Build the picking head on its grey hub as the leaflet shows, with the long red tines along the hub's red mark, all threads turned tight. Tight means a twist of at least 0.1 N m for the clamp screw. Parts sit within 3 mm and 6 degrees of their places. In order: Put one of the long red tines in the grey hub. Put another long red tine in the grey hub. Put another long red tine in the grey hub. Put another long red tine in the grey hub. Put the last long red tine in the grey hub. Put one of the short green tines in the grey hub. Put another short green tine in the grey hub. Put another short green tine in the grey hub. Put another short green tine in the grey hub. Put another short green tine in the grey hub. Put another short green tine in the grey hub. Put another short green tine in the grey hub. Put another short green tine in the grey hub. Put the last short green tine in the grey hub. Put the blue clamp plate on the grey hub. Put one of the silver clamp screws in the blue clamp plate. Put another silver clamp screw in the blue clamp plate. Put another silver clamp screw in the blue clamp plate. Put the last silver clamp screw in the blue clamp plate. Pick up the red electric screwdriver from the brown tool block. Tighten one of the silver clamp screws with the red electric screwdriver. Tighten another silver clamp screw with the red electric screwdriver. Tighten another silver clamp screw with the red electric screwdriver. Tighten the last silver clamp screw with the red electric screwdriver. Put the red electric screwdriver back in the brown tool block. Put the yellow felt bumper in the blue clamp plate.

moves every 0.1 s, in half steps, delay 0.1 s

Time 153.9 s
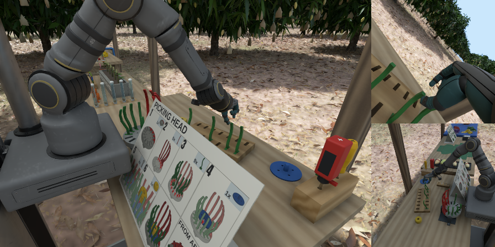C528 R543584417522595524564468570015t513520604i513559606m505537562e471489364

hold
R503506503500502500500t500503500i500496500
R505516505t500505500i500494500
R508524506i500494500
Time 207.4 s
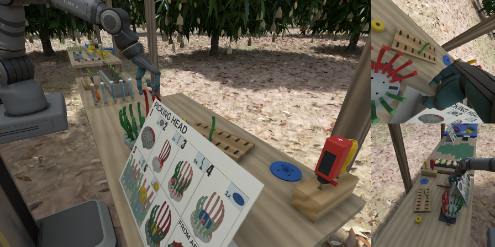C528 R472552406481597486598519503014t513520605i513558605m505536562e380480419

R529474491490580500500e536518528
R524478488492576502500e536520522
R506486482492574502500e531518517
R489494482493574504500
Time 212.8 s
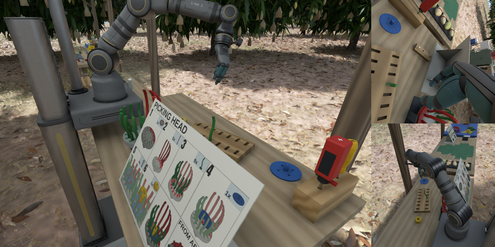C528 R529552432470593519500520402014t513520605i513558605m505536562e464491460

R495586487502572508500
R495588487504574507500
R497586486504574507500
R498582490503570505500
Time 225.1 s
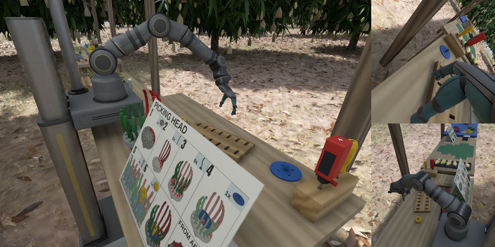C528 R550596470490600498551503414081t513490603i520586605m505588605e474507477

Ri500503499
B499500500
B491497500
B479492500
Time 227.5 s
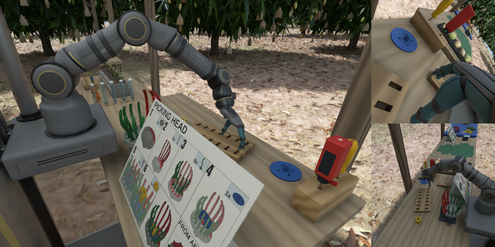C528 R546596396490600498551503414081t513489603i520589604m505590605e469507402

B504435500
B504441500
B503450500
B503460500
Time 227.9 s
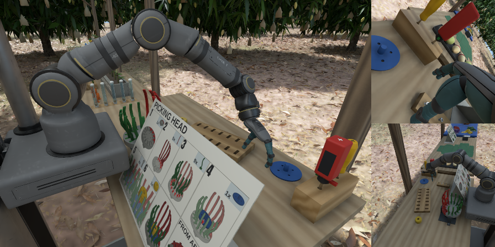C528 R559596375490599498552504414081t513489603i520589604m505590605e483507382

B502471500
B501483500
hold
hold
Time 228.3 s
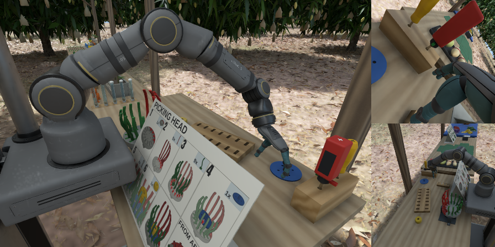C528 R564596368490599498551504414081t513489603i520589604m505590605e487507375

hold
hold
hold
R510502508500498500500t500510501i500495501m500495500
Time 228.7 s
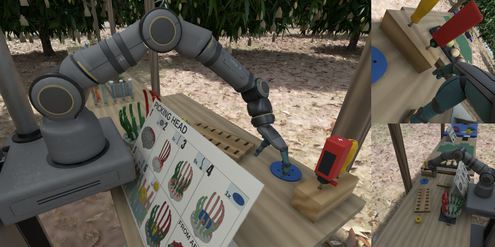C528 R563596369490600498551503414081t513489603i520589604m505590605e487507375

R521504517500492500500t500515501i500490501m500489500
R536504530501476498500t500515501i500487501m500488500
R545502538501460496500t500513500i500489500m500488500
R555496546502440493500t500513500i500490500m500488500
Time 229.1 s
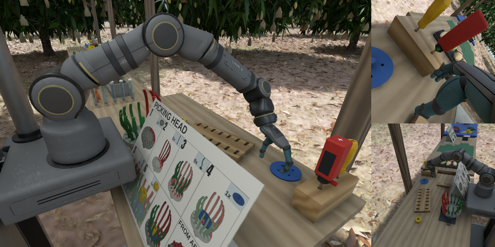C528 R569596373491600497561503421058t513506605i520575606m505577605e488509376

R560494549504428493500t500512500i500490500m500488500
R564498550504422493500t500506500i500490500m500488500
R566508547506420492500t500504500i500496500m500495500
R563518546507422494500t500502500i500494500m500495500
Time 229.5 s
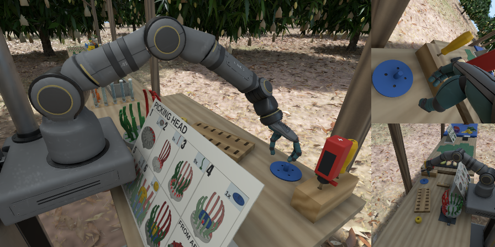C528 R579596382496600497589502454036t513516605i520564606m505563605e490511374

R560528543507426494500t500503499i500497499m500499499
R550536535507442496500t500501500i500497500m500498500
R537546526505460497500t500502500i500498500
R522548513503478497500t500505499i500497499m500497499
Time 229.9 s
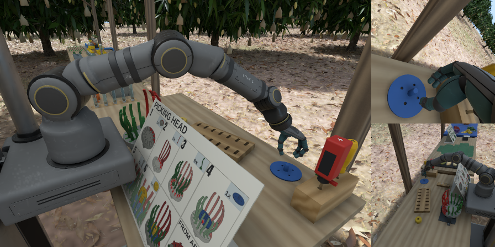C528 R588602388499600499599501490031t513518604i520561606m505562605e495521368

R510544506t499500500i500499500m500499500
R502528501t500498500i500501500
Rt500497501
hold
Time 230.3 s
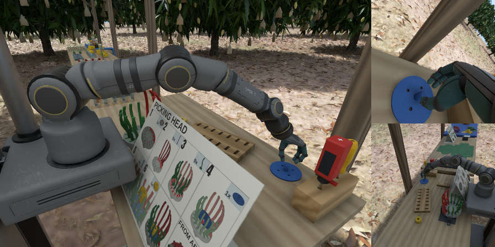C528 R590608389500600500600500494030t513518604i520560605m505561605e496526368

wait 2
R498510499t500504500i500497500m500497500
R498522499t500506500i500495500m500495500
R498530499t500506500m500495500
R500528498t500505500i500495500m500495500
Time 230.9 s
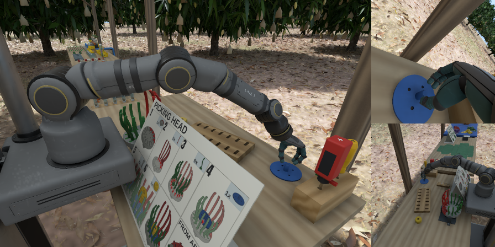C528 R589610389500600500600500494023t513522605i520557605m505557605e496528368

R500520498t500505500i500495500m500495500
R500512500t500505500i500495500m500495500
R500504500t500505500i500495500m500495500
Ri500495500m500495500
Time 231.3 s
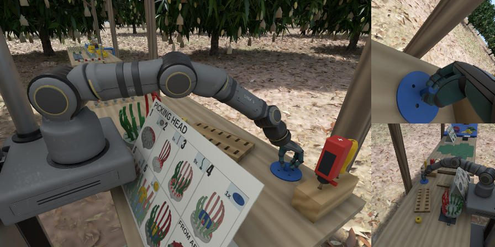C528 R589613389500600500600500494012t513527605i520552605m505552605e496530368

Rt500500499m500500499
R500502500t500506498i500498499m500498499
Rt501511496i499498498m500497498
Rt501512496i499497498m500496498
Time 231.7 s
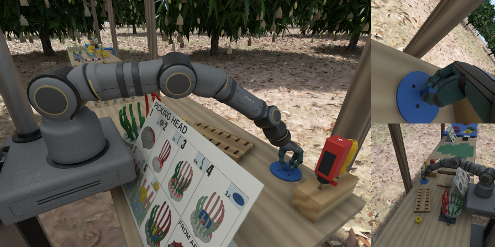C528 R589614389500600500600500494010t513527605i520550605m505551605e496530368

Rt501509498i499497499m500496499
R500498500
R500484500
R498470500
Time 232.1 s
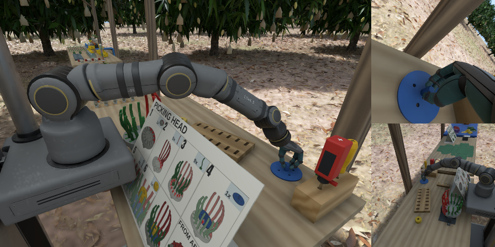C528 R589614389500600500600500494010t513529605i520551605m506551605e496530368

R489452507
R476444518i499495499m500495498
R445438543e473408517
R417438562t501509497e457392535
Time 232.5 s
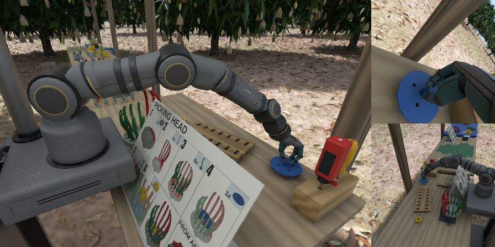C528 R587606391500600500600500494009t513529605i520550606m506551606e494520369

R391438577500502502500t501510497i499495498
R381442584500504502500t501511496m499494497
R377446587500506502500
R376448589500510500500
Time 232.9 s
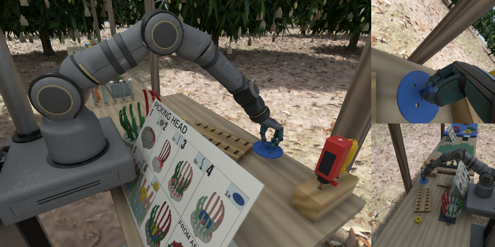C528 R569596404500600500600500493009t513529604i520550605m505550605e482501379

R376452589498510500500
R374454591499512502500
R374458591499512502500e429456528
R374460591500512502500e435462520
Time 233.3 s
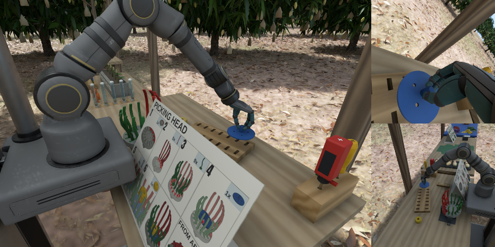C528 R548588419500600500599500487009t513529604i520550605m505550605e468491387

R378462588500510500500e440470517
R387464582
R411470564498504500500
R437478545
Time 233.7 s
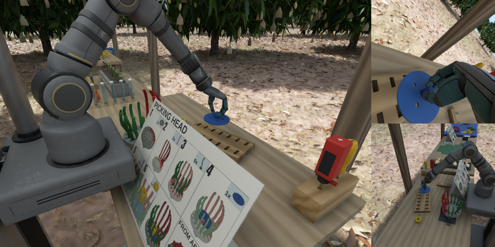C528 R527581434501600500598499481009t513529604i520550605m505550605e459486390

R469488522
R488494509500500502500
hold
hold
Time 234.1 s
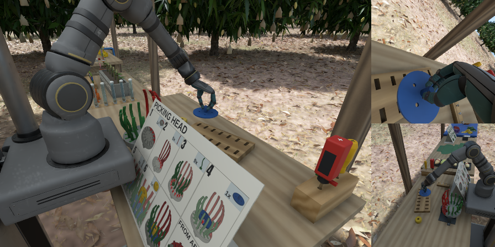C528 R521579438500600500598500481009t513529604i520550605m505550605e457485390

hold
Rt500510497 B496498500
B486493500
B471486499
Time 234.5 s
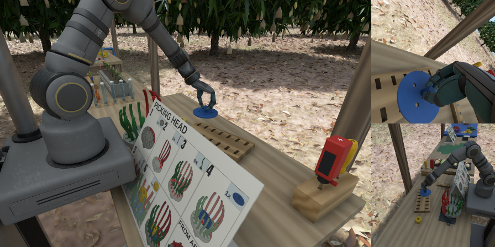C528 R520580437500600500598500481009t513529604i520550605m505550605e456485388

B458479499
B450475498
B448474499
B453477499
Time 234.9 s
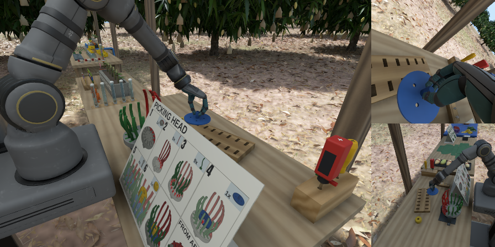C528 R509579419500600500598500481009t513529604i520550605m505550605e445485371

B464482499
B479490499
B493492500
B500484500
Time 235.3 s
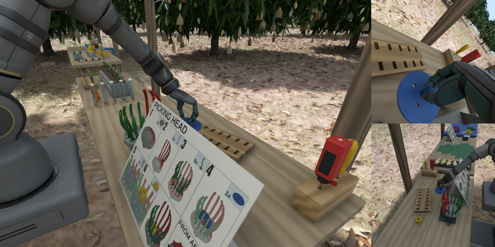C528 R503579409500600500598500480009t513529604i520550605m505550605e439486361

B501468500
B500453500
R502496491 B500445500
B500445499
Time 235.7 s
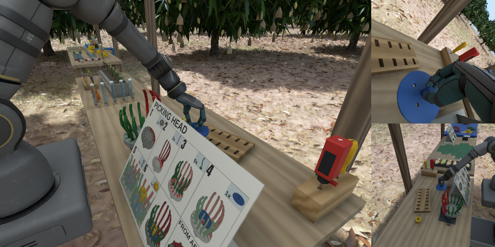C528 R511579395500600500598500480009t513529604i520550605m505550605e447485347

B500453499
Rt499510497m500495498 B500468500
B500484500
B500487500
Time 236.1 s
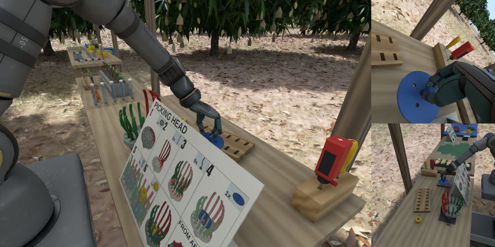C528 R519579382500600500598501480009t512529604i520550605m505550605e454485335

B500477500
B500464500
B500461500
B500470500
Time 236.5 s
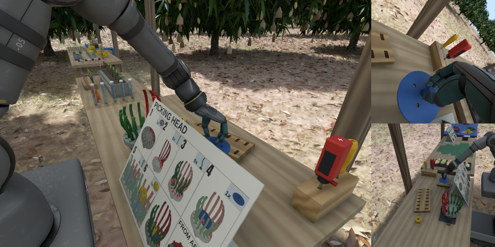C528 R524579372500600500598500480009t512529604i520550605m505550605e460485325

hold
hold
hold
hold
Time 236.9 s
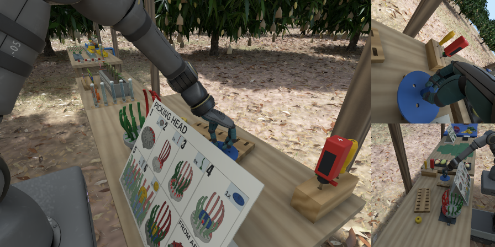C528 R526579370500600500598500480009t512529604i520550605m505550605e461485322

hold
hold
hold
R490490509
R478474520
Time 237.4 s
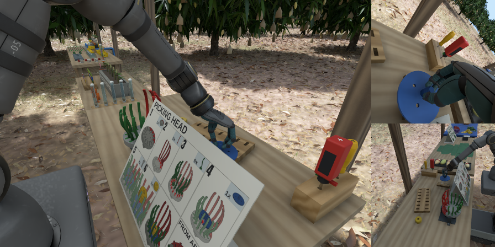C528 R526579370500600500598500480009t512529604i520550605m505550605e461485322

R456446540500502500500
R441420554500504500500
R428396568500506500500
R421386571500508500500
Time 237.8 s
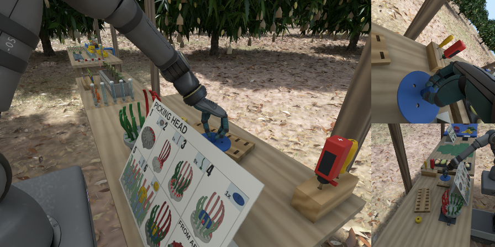C528 R518570377500600500598500479009t512529604i520550605m505550605e456483321

R415384573500510500500
R410388570500510500500
R398402569500510500500
R385422566500508500500
